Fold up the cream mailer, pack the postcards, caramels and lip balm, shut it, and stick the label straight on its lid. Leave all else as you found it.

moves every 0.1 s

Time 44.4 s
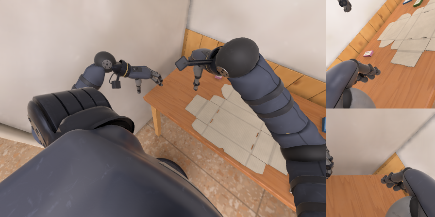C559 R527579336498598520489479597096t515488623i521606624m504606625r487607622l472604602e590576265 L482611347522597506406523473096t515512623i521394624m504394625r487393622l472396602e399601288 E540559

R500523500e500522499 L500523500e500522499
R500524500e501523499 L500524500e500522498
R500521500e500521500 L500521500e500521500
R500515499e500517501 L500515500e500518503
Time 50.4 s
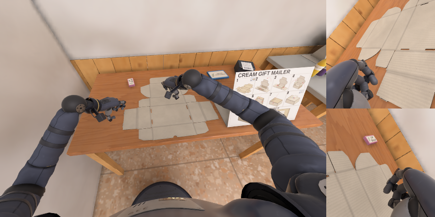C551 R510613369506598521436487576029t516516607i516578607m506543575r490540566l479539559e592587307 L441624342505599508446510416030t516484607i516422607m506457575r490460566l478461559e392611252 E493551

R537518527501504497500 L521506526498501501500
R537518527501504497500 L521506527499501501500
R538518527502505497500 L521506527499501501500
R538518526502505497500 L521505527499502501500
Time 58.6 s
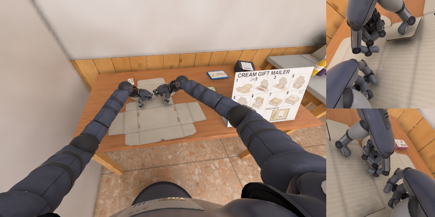C551 R494643386491599505417490555030t516516607i516578607m506543575r490540566l479539559e573590313 L469646380500600500440500420030t517484607i516422608m506457575r490460566l478461559e426604288 E493551

R495516500 L475483496501499499500t500501500
R497512498t500499500 L466484493502498498500t499500500i500501500
R498512498 L458491492503497497500
L453498493504497497500t499500500
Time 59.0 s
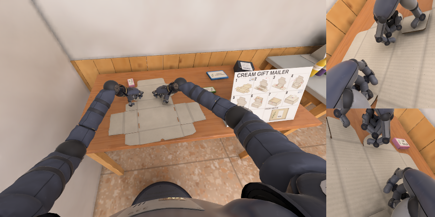C551 R493644387491599506417489555029t514517606i516578607m506543575r490540566l479539559e571591314 L453640378503600504443505418030t517484607i516422608m506457575r490460566l478461559e416606284 E493551

L453503495504498497500
Rt503498500 L459505495503498497500
L474512497
Rt504498500 L489518500500499499500
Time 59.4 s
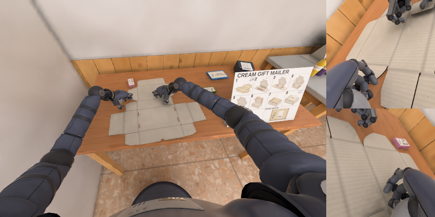C551 R493644387492599506417490555030t514516607i516578607m506543575r490540566l479539559e571591314 L439642375505599509445510417030t516484607i516422608m506457575r490460566l478461559e407608276 E493551

Rt504498501 L498517502
L502513502500500500500
L505507502
Rt504498500 L507503503
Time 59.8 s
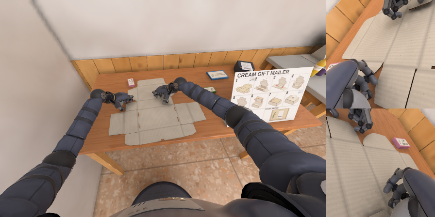C551 R493644387492599506417490555030t515516607i516578607m506543575r490540566l479539559e571591314 L440647376506599509445511417030t516484607i516422608m506457575r490460566l478461559e408609276 E493551

L506502503
Rt505498500
L503503503
hold
L503502502
L503497502t502498499
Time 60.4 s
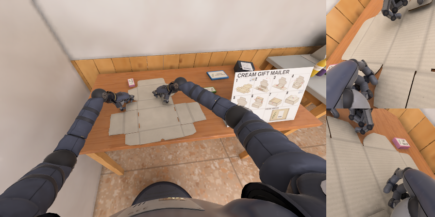C551 R493644387492599506417490555030t515516607i516578607m506543575r490540566l479539559e571591314 L440646376505599509445510417031t514485607i516422608m506457575r490460566l478461559e409609276 E493551

Rt506498500 L503492503
L504487503t503497499
L506484503t504497499
L509483504
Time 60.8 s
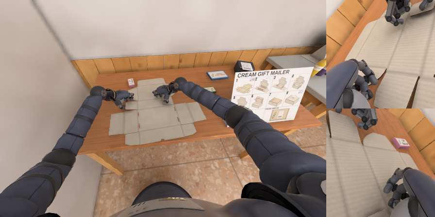C551 R494644387492599506417490555030t515516607i516578607m506543575r490540566l479539559e571591314 L441641376505599509445510417031t514485608i516422608m506457575r490460566l478461559e408608277 E493551

L512483505t504497498
Rt506499500 L516484505
L519486505
L522489506
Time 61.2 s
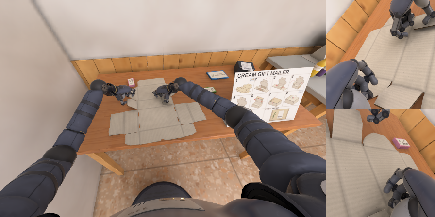C551 R494644387492599506417490555030t515516607i516578607m506543575r490540566l479539559e571591314 L446633377506599509445511417029t516483607i516422608m506457575r490460566l478461559e409606280 E493551

R498512498 L524493507
L525499507
L525506507
R497512498t506497500 L525512507t499501500
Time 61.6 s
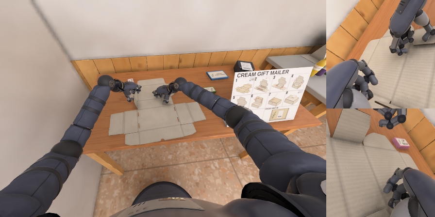C551 R493644387492599506417490555029t516517607i516578607m506543575r490540566l479539559e570591314 L456629379506599509445511417027t519481606i516422608m506457575r490460566l478461559e414605285 E493551

L525516507t498502501
L525520507t497504501
Rt506497501 L526517507t498503501
L524518506
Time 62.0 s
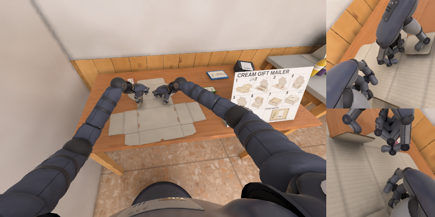C551 R493644387492599506417490555030t516516607i516578607m506543575r490540566l479539559e571591314 L466634381506600508445510417029t517483607i516422608m506457575r490460566l478461559e422606286 E493551

R498509498 L521521505t499502500
R503493499t506497500 L515522504
R509475500 L509521503
R513458502t501498500 L507519501i500498500
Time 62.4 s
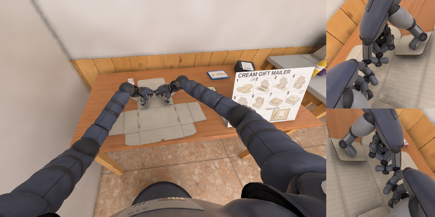C551 R496640386492600505418491556031t522514607i516576607m506543575r490540566l479539559e574589313 L474643382506599509445511417030t516485607i516423608m506457575r490460566l478461559e428608286 E493551

R521456500t497500500e525481501 L505510499
R524469489t495502499 L498494498t501500500
R521482477t495502499 L491475498t503501500
R516491464 L481459497
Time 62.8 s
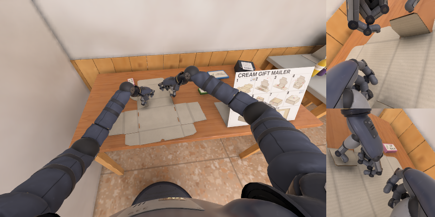C551 R505625381491599506417489555030t517516607i516578607m506543575r490540566l479539559e587584311 L473639382506599508445510417031t515484607i516422608m506457575r490460566l478461559e426607286 E493551

R511496454 L474458492t501500500e474490500
R507503451499500499500 L471468481
R505509453498500498500 L470482472
R502515454498500498500 L470493464
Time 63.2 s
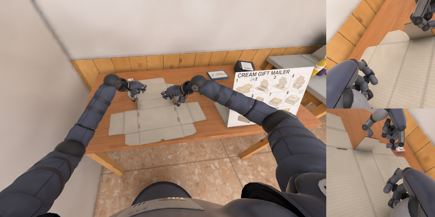C551 R509626361493600505417491556030t516516607i516578607m506543575r490540566l479539559e600586303 L461625374506599509445511417031t516484607i516422608m506457575r490460566l478461559e414606283 E493551

R501519454498499497500 L472499459
R501519453497499497500 L478505455
R501519454497500497500 L485510454
R501519457498500497500e509506486 L491515453
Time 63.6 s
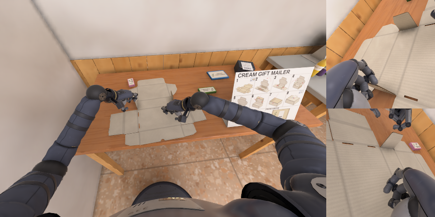C551 R510634341497600502417496556030t516516607i516578607m506543575r490540566l479539559e606589296 L452627355506599509445511417031t516484607i516422608m506457575r490460566l478461559e402611266 E493551

R501519462498500498500 L494519452
R501517471498500498500 L495520452
R500516479 L495520452
R500515489 L496520455
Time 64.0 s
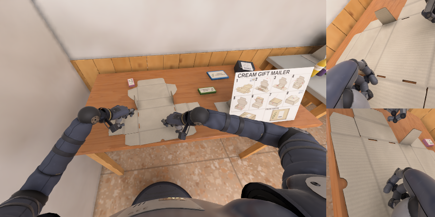C551 R510642327500600500417500556030t516516607i516578607m506543575r490540566l479539559e608593291 L450635334506599509445511417031t516484607i516422608m506457575r490460566l478461559e394615246 E493551

R500515496 L497521461
R500514500 L498522475
R500513500 L499522489
R500508500 L500518497
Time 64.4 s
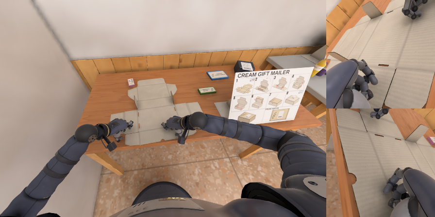C551 R510647326499600500417499555029t516516607i516578607m506543575r490540566l479539559e607595289 L449644322506599509445511417031t516484607i516422608m506457575r490460566l478461559e391615232 E493551

L502512500
L506506503
Rt501499501 L508502503
L506502502
